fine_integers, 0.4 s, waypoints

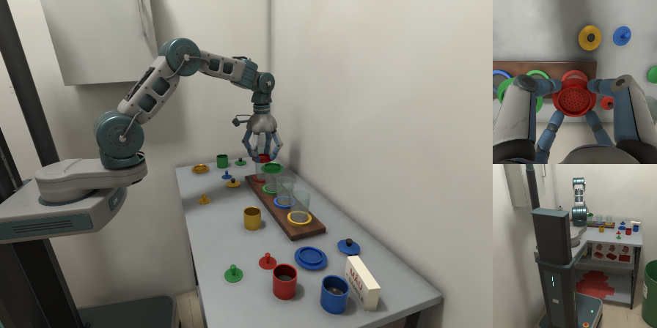R 657 167 128, 0 0 -100, 59 81 0, 65, tips 0 -43 157, 42 0 157, 0 41 157, -41 0 157. Camera 453 -749 486, 14 91 -39, 99 -17 -3
65726,16725,12808,9758,29856,26,6467,0,-4255,15737,4154,0,15730,0,4112,15741,-4097,0,15747

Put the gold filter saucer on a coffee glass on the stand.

65635,16757,13166,9762,29861,30,7056,0,-4499,15732,4535,0,15725,0,4467,15738,-4462,0,15753
